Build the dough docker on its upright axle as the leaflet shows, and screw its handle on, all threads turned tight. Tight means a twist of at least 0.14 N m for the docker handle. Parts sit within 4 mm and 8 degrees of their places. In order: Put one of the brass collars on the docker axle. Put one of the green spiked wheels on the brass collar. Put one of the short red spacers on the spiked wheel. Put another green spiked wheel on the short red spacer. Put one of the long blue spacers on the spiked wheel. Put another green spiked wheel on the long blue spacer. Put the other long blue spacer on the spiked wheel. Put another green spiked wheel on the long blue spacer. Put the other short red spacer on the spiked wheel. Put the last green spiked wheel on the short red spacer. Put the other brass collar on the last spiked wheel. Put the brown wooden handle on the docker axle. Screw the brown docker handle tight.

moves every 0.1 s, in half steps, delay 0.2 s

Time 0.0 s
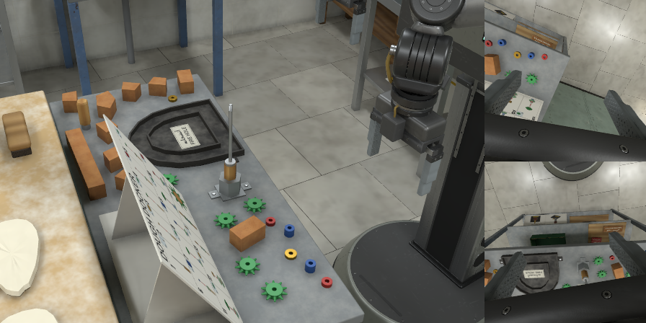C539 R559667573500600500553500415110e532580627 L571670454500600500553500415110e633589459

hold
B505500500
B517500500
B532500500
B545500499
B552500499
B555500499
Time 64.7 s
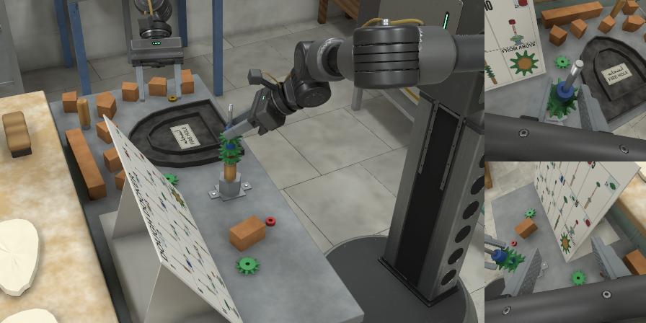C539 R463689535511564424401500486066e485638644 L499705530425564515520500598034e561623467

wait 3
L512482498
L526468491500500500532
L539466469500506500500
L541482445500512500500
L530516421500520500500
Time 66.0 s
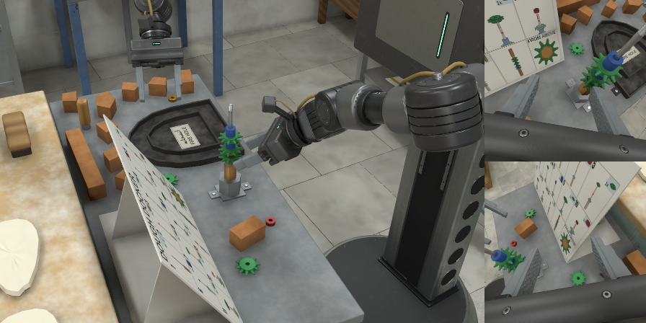C539 R463689534511564424401500486066e485638644 L507711507430564530539500592066e583633436

L506566402500526502500
L506570402500526500500e555560467
L506566406500526500500e542556477
L508562410502524500500e528544487
L507548430500520500500
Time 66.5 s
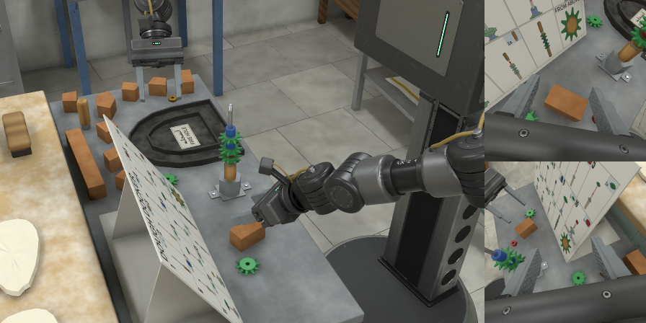C539 R464689535511564424401500486066e485638644 L508728483439565545560500580066e597647426

L503532452500514500500
L502518476
hold
hold
hold
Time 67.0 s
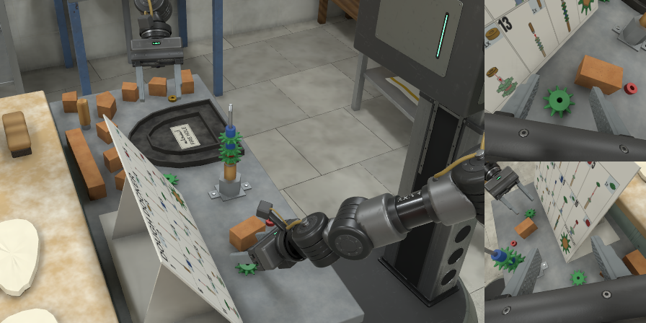C539 R463689535511564424401500486066e485638644 L509735472444564552568500574066e599652425

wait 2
L498514500
L500532500
L500546500
L500548500
L500540500
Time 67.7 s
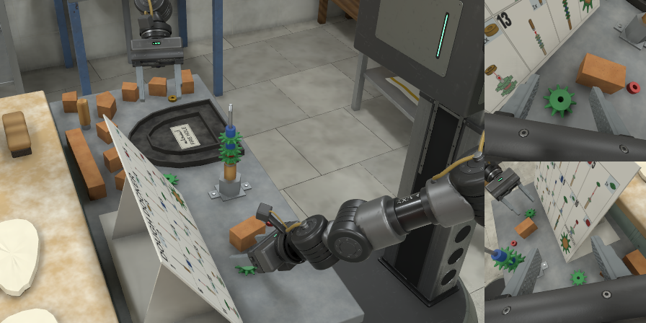C539 R464689535511564424401500486066e485638644 L509739472444564552568500574066e598655427

L500528502500500500476
L502514500
L500504500
hold
hold
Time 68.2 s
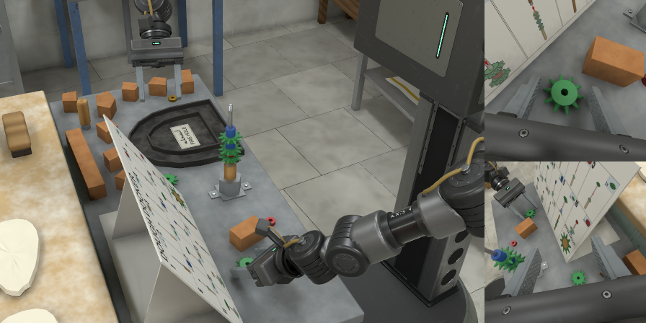C539 R464689535511564424401500486066e485638644 L509746472444564552568499574055e597660428

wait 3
L500482500
L500462500
L498430508500496500500
L498412520500494500500
L493400538500488500500
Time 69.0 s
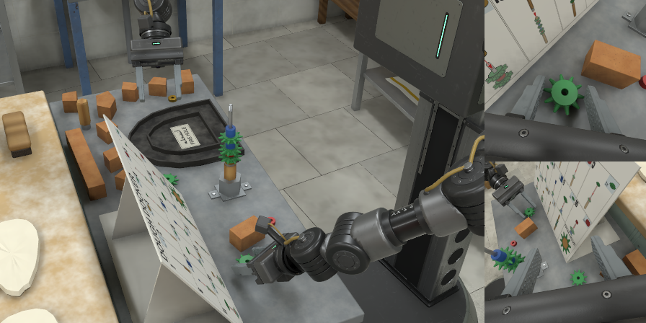C539 R463689535511564424401500486066e485638644 L509742472444564552567500574052e598655426

L489404556500484500500e494438498
L487410570500480500500e482440506
L485414576500478500500
L484416578500476500500
L484414580500476500500
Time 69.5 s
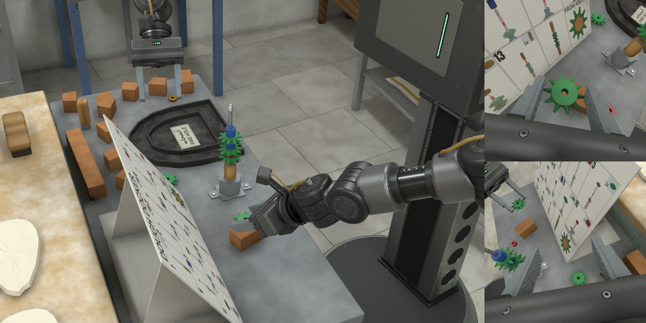C539 R464689535511564424401500486066e485638644 L507721482438564545559500581052e598643425

L486418580500476500500
L486418580500476500500
L484418580500476500500e435418567
L484418578500476500500e434406581
L484420580500476500500
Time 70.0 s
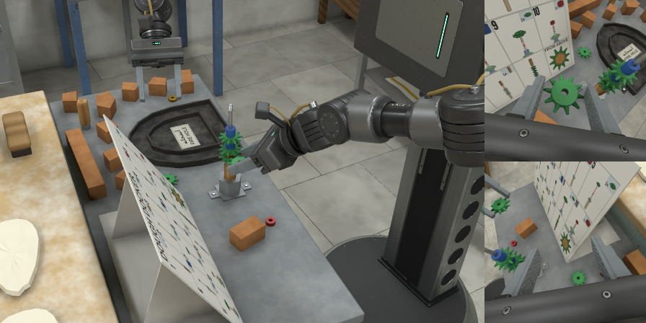C539 R464689535511564424401500486066e485638644 L503698503429564530538500592052e584624437

L486428584500478500500
L484446588500482500500
L486470584498486500500
L491500560
L495520532
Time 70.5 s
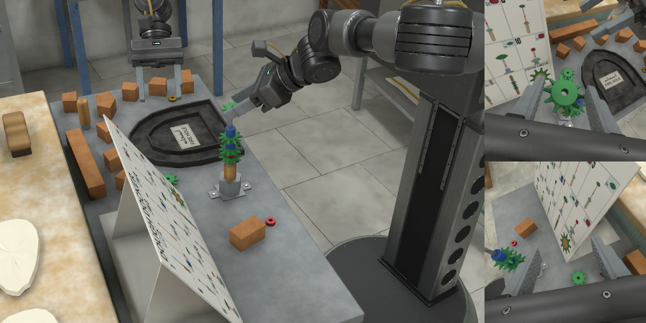C539 R464689535511564424401500486066e485638644 L500681524425564517522500598052e570606462

L500522508
L500510500502500500500
hold
hold
hold
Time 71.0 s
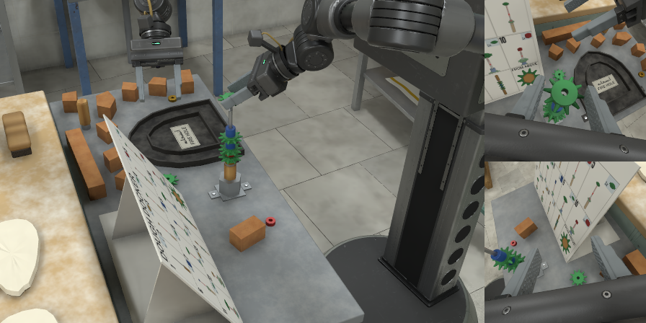C539 R463689535511564424401500486066e485638644 L499684530425564515519500598052e566607467

hold
hold
L502502498e500496504
L502506500
L500508502
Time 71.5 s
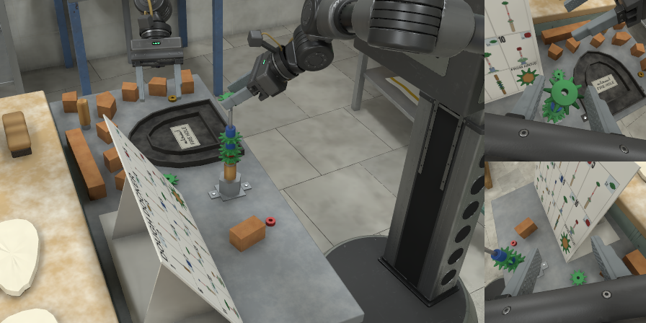C539 R463689535511564424401500486066e485638644 L499684530425564515519500598052e566607467

L500510500
L500510498
L500510498
hold
hold
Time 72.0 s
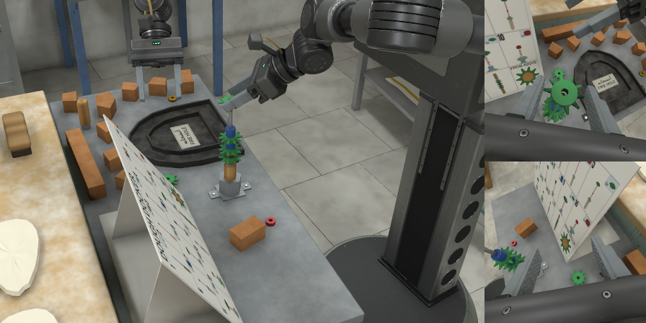C539 R463689535511564424401500486066e485638644 L499686530425564515520500598052e565609467

hold
L502516500
L502536500
L500554500
L500560500
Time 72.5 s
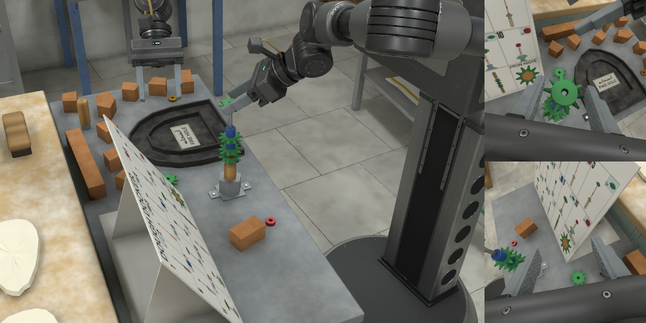C539 R464689535511564424401500486066e485638644 L499690530425564515519500598052e564612467

L500550500
L502532500500500500514e494522500
L502514500
L502506500
hold
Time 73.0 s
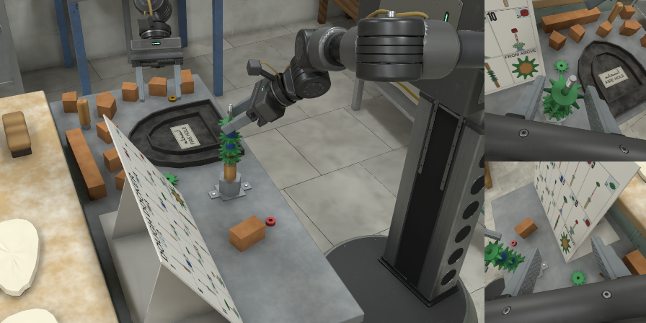C539 R463689535511564424401500486066e485638644 L499700530425564515519500598066e562620467

hold
hold
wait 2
L516492496
L534486493500500500468
L560484485
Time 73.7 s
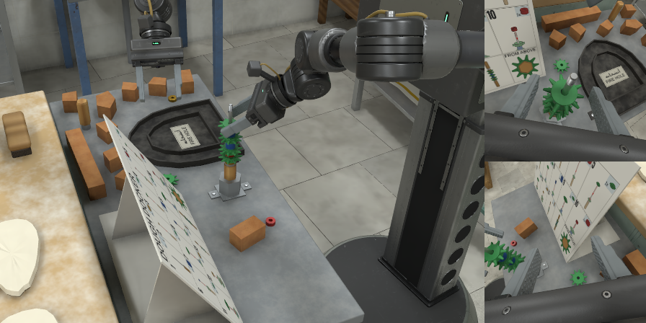C539 R464689535511564424401500486066e485638644 L499700530425564515519500598066e562619466

L574490475
L571522461500502500500
L551556451500504500500
L533584445500506500500e542600409
L523592442500506500500e556620403
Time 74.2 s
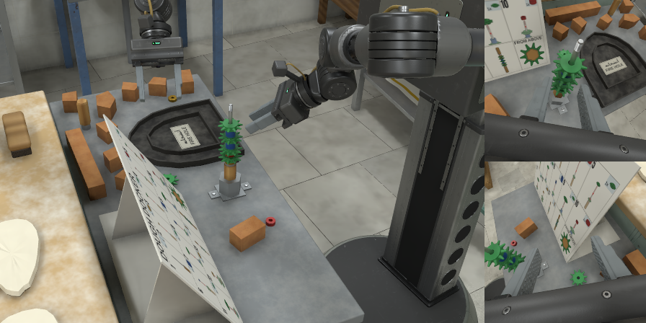C539 R464689535511564424401500486066e485638644 L514701524425564516520500598034e567622456

L521592444500506500500
L521590446
L521588448500504500500
L519582452500506500500e571588453
L515564462e553562471
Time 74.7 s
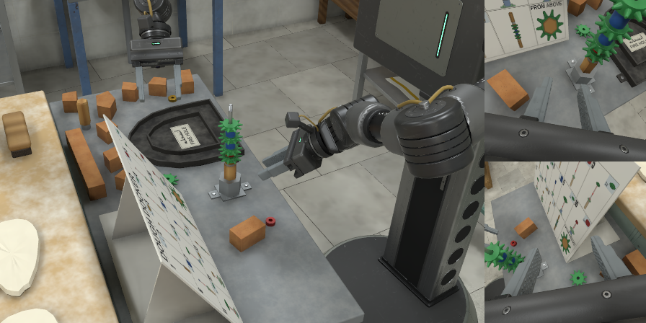C539 R464689535511564424401500486066e485638644 L519723511426565519524500597034e583651436

L509544474e534540483
L504522488e518520490
Le508508496
hold
hold
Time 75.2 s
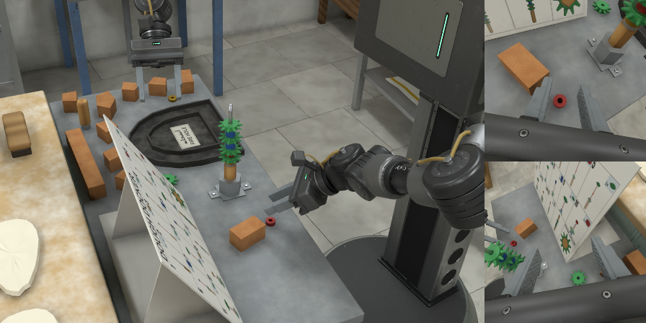C539 R464689535511564424401500486066e485638644 L522735504427565521527500596034e591660432

hold
L500514500
L500530500
L500544500
L500546500
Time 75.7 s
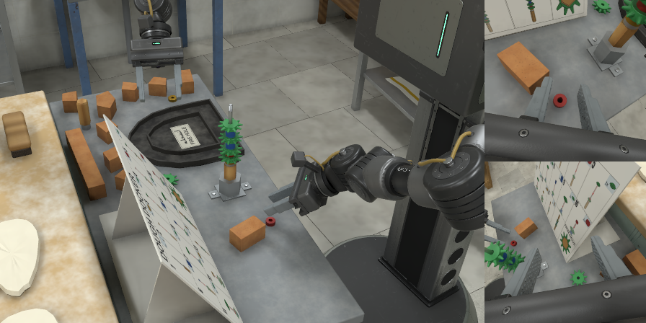C539 R464689535511564424401500486066e485638644 L522737504426565520527500596034e592662432

L502540500
L502528500500500502476
L500514500
L500506500500500500500e506512500
hold
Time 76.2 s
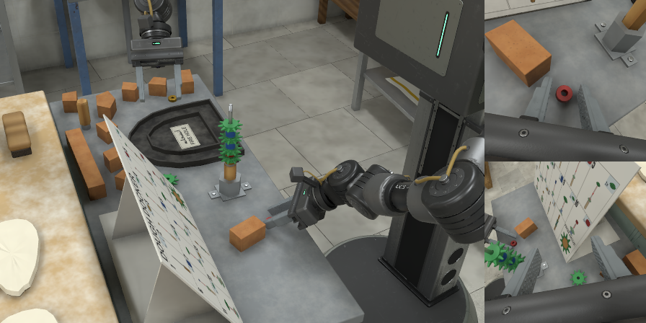C539 R463689535511564424401500486066e485638644 L522746504426564520527500596025e593670434

hold
hold
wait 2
L500484500
L498464502
L494436508
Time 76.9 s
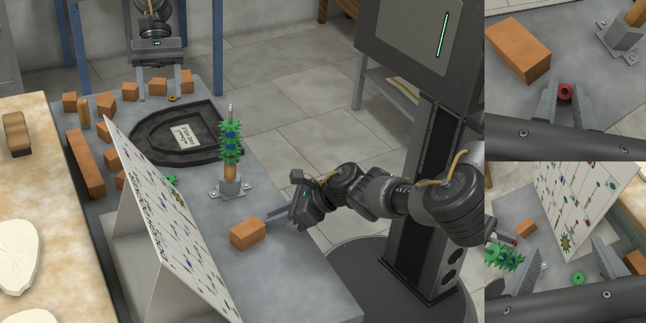C539 R464689535511564424401500486066e485638644 L522746504426564521527500596020e594671433

L488418516500498500500
L480406524e454416511
L473400531500496500500e438398525
L471398533e435388537
L469396535500496498500
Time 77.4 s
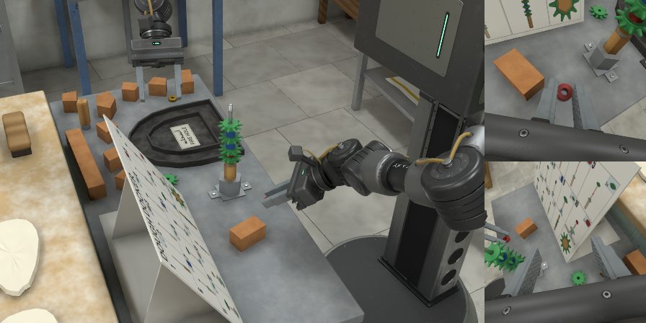C539 R464689535511564424401500486066e485638644 L519728507426564520526500597020e586654434

L469398533500496498500
L471396533
L471398533498496500500e463380563
L469398533e471382567
L465400537500496500500
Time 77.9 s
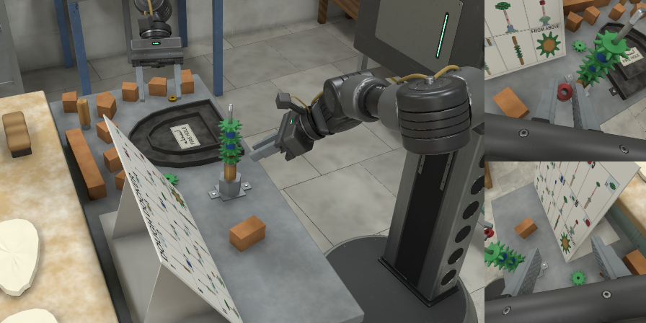C539 R463689535511564424401500486066e485638644 L512703515425564518523499597020e574625447

L463410541500496500500
L459432549500496500500
L457460553
L465496539
L480518522
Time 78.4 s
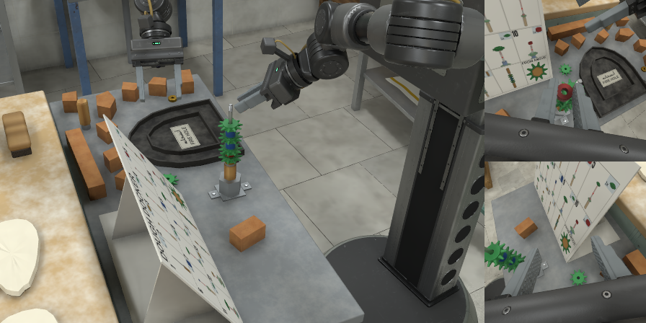C539 R464689535511564424401500486066e485638644 L503682526425564515520500598020e569607463

L494520506
hold
hold
hold
hold
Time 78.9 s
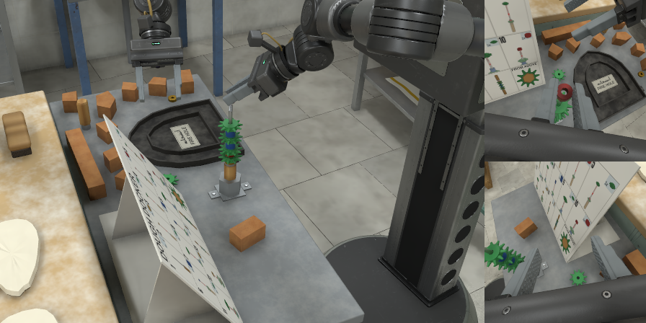C539 R463689535511564424401500486066e485638644 L499684530425564515520500598020e566609466

L500502500
L502506498
L504508500
L502510500
L500510500
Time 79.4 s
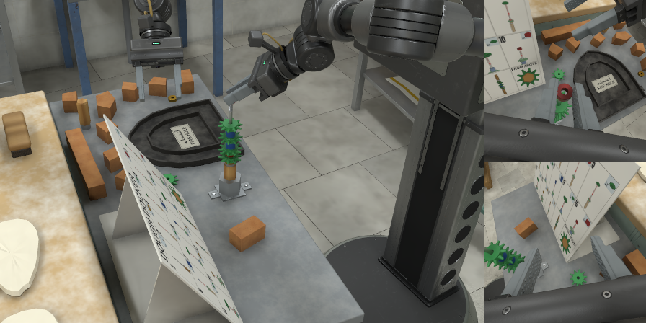C539 R463689535511564424401500486066e485638644 L499684530425564515520500598020e566609465

L500510500
L500508500
hold
hold
hold
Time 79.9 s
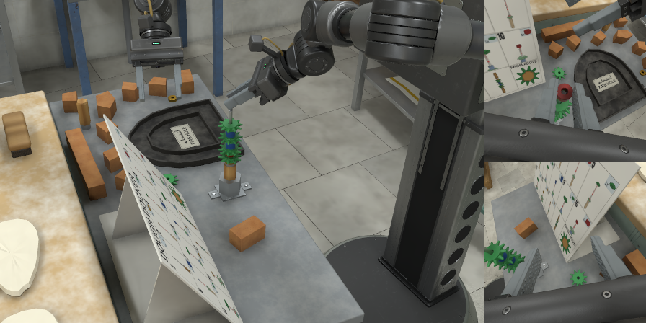C539 R463689535511564424401500486066e485638644 L499687530425564515520500598020e565612465

L502512500e498502504
L502526500
L500540500
L500544500
L502548498
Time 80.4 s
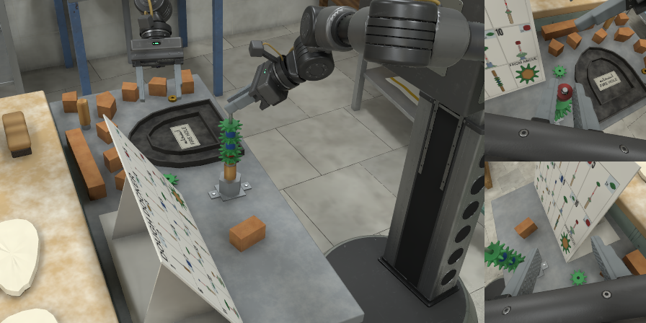C539 R464689535511564424401500486066e485638644 L499690530424563515520500598020e564614466

L498528498500500500514
L500512500
hold
hold
hold
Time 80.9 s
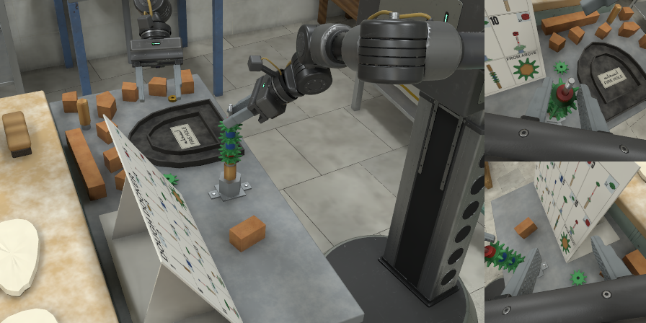C539 R463689535511564424401500486066e485638644 L499697530425564515520500598034e563620465

hold
hold
hold
R502520500 L516494496
R502546500 L534490491
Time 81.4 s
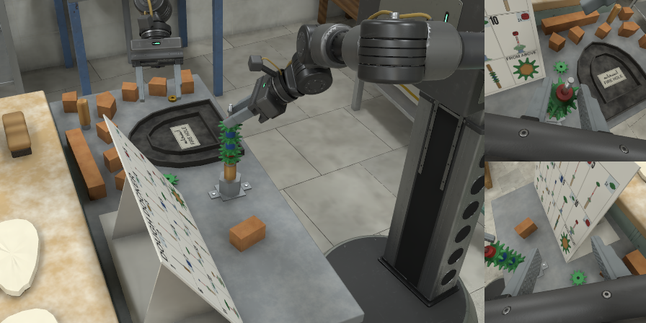C539 R463689535511564424401500486066e485638644 L499697530425564515520500598034e563620465

R500580500 L554486475
R500602500e500544492 L565488453
R502616500 L557496427
R502620500 L544506409e566514405
R502622500 L534512401
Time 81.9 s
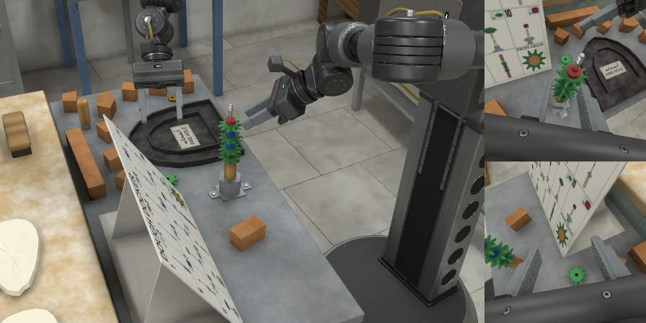C539 R464709535511564424401500486066e484647642 L511695522425564515520500598034e569616456

R500614500 L530512407
R502588500 L523510428
R502562502 L517506450
R500532502500500502500 L508502476
hold
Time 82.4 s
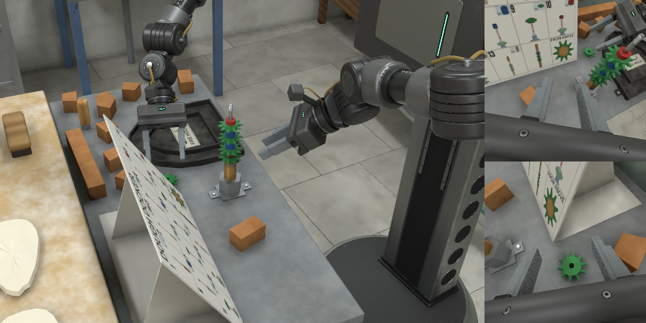C539 R464732535511564424401500486066e485659638 L518697502425564515520500598034e585623437

hold
hold
L500500500
R500506500
R502522502
R502540502
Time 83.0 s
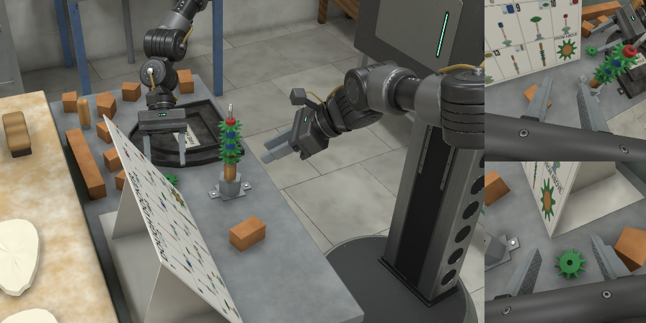C539 R464735535511564424401500486066e485661638 L518697501425564515520500598034e588624434

R500548502
R500544502
R502536500
R500520500500500500476
R500508500
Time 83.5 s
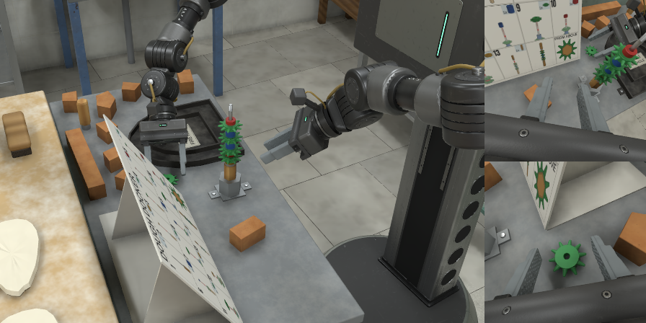C539 R464745536511564424401500486066e486667635 L518697500425564515520500598034e588624434

hold
hold
hold
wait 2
R502484500
R504464500
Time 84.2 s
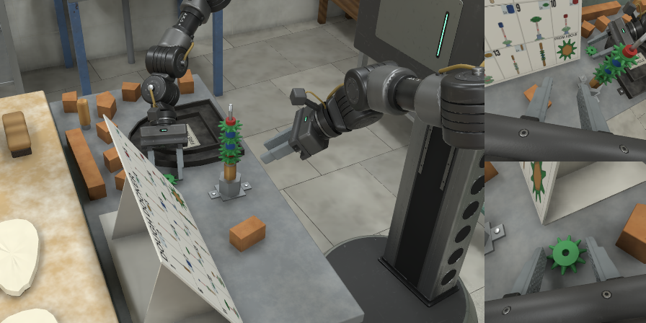C539 R464747536511564424401500486052e486668634 L518697501425564515520500598034e588624434

R510436500
R522418502
R534402503500500500500
R542398505
R546396505
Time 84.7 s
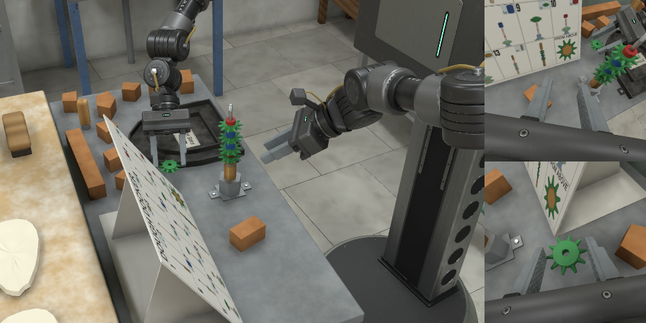C539 R468731536510564424401500486052e485659641 L518697501425564515520500598034e588625434

R546398505500500500500e501444532
R546398503500502500500
R548396503
R548398505500500498500
R548398505
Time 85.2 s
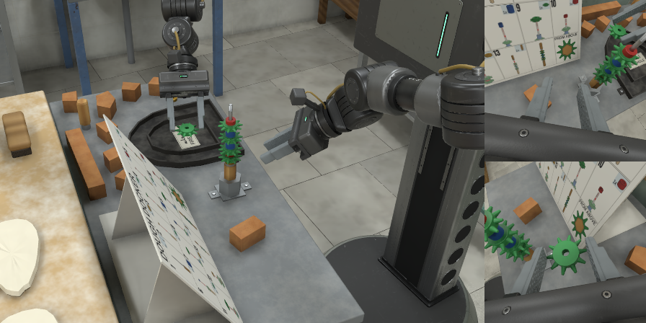C539 R479705537509564424401499488052e486646650 L518697500425564515520500598034e588625434

R552400505
R558408505
R566432505500500500500e506456506
R570460505e504470504
R552494505
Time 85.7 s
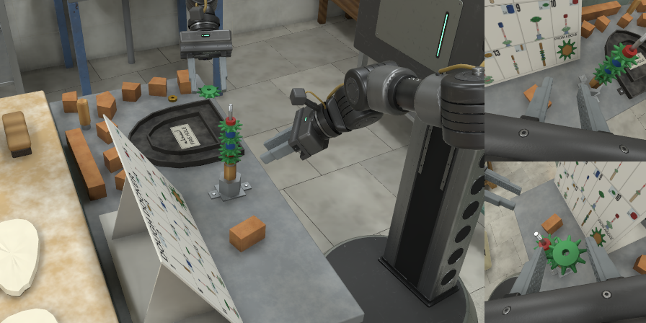C539 R493682538509564424401500488052e488635653 L518697500425564515520500598034e588625434

R528518503
R508520500
R502510500
hold
R502500500
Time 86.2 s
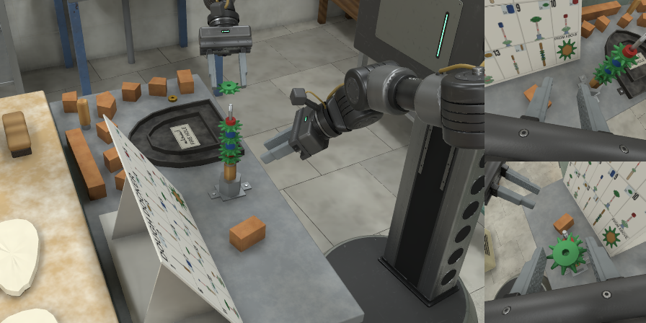C539 R500684539509564424401500488052e488635654 L518697501425564515520500598034e588624434

hold
R500500498
R500500494
R500502490
R502502488
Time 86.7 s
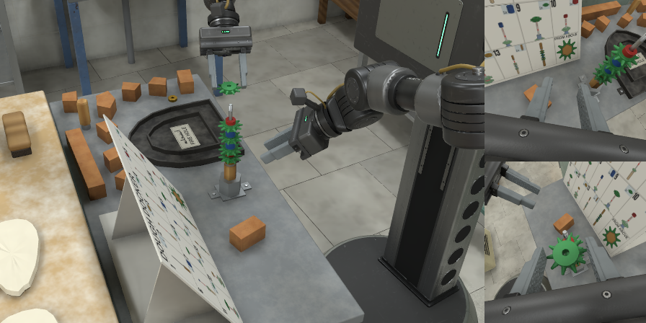C539 R500684538509564424401500488052e488635653 L518697501425564515520500598034e588624434

R502500488
R502500488
R502502488
R502502490
R502500490
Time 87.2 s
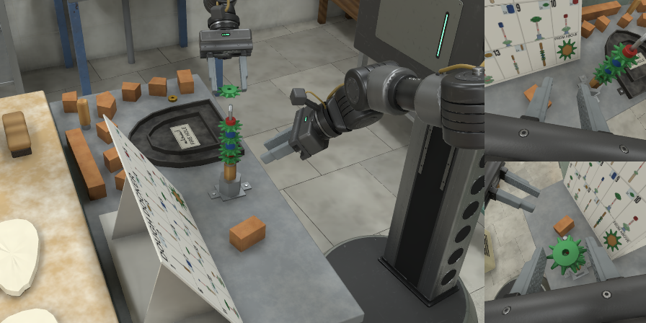C539 R500684535509564424401500488052e486635650 L518697501425564515520500598034e588624434

R502500490
R502500488
R502502488
R502502488
R502502490
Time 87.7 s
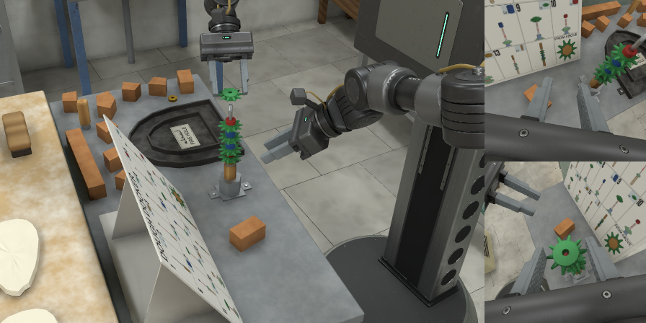C539 R501684533509564424401500488052e486635648 L518697501425564515520500598034e588624434

R502500490
R502500488
R502500488
R500502488
R500504492
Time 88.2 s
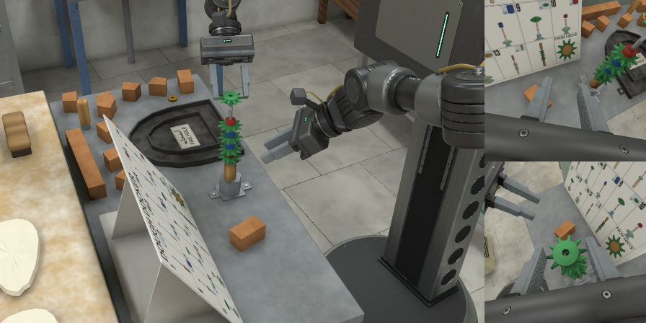C539 R501685530509564424401500488052e484636644 L518697501425564515520500598034e588624434

R500506494
R502508498
R502510500
R500508500
R500506500
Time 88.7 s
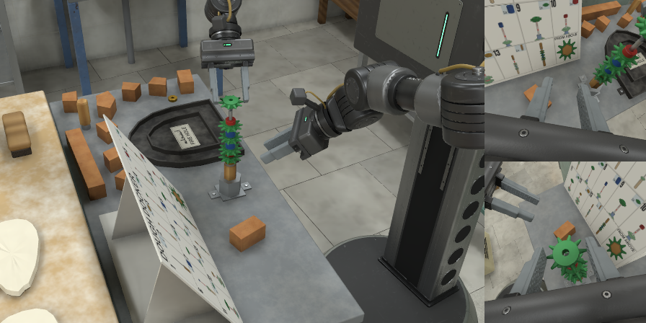C539 R501686528509564424401500488052e484637642 L518697501425564515520500598034e588624434

R500502500
hold
hold
R500518500
R500536500
R500544500
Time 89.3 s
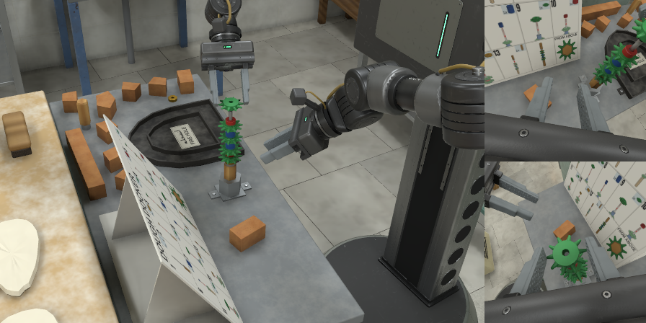C539 R501688528509564424401500488052e484638642 L518697500425564515520500598034e588624434

R500534500500502500513
R500518500
R502506500500500500500
hold
hold
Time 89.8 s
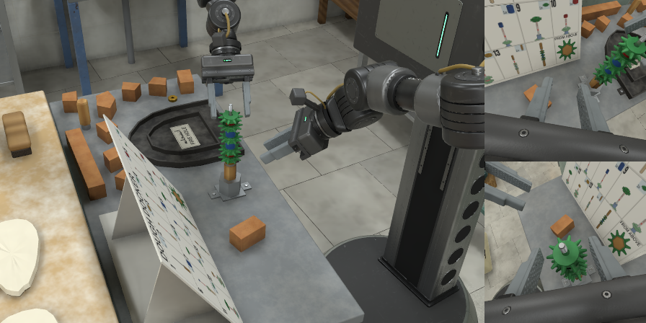C539 R501695528509564424401500488065e484643642 L518697501425564515520500598034e588624434

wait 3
R498494518
R493488540500500500472
R485492570504500500500
R476502590508498500500e526484583
R466524601514496502500e532490579
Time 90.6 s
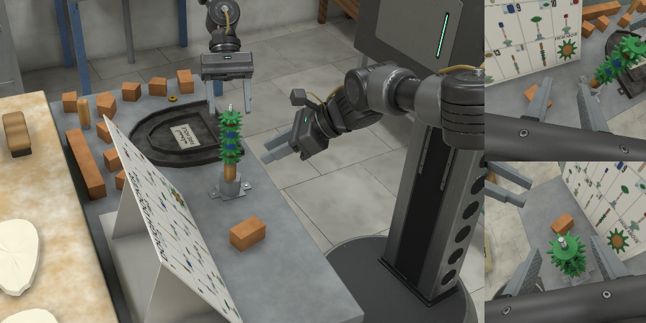C539 R500694532509564424401500488066e485642646 L518697500425564515520500598034e588624434

R460540597518496502500e529494565
R454552597520496502500
R452552595520496502500
R454554597522496504500
R454552599522496504500
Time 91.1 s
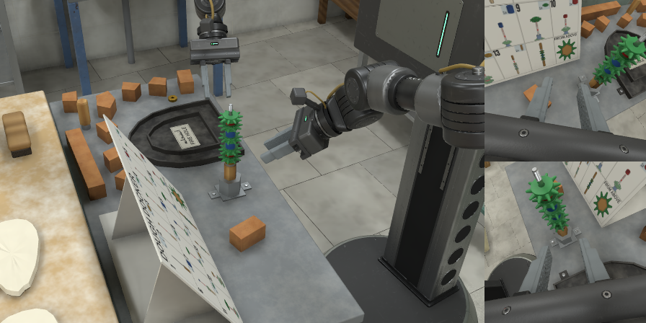C539 R491701558510574433401500485038e494641666 L518697500425564515520500598034e588625433

R454552597522496504500
R452552597522496504500
R452552597522496504500
R452552599522496504500
R454552599520496504500
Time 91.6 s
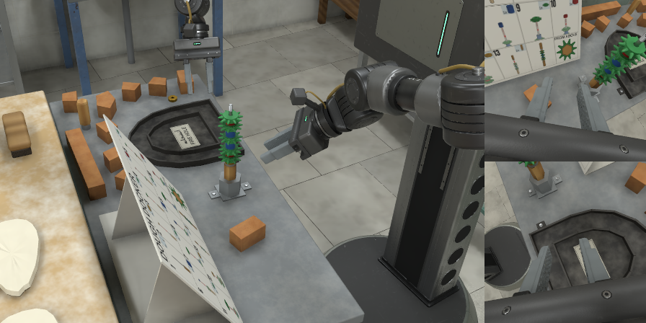C539 R480714582510585448402500482038e499642674 L518697501425564515520500598034e588625433

R454552599520496504500e508498510 Le502500500
R454550599522496504500
R452548597522496506500
R454548593520496506500
R456546589520496504500
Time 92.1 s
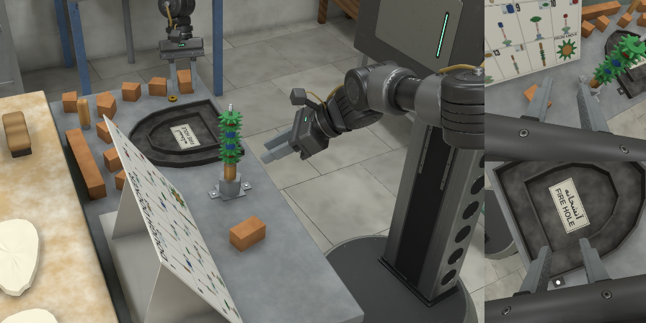C539 R469727607509593463402500478038e501642676 L518697501425564515520500598034e588624434

R467536569516498504500
R477524548512498504500
R488512524
R496504508
hold
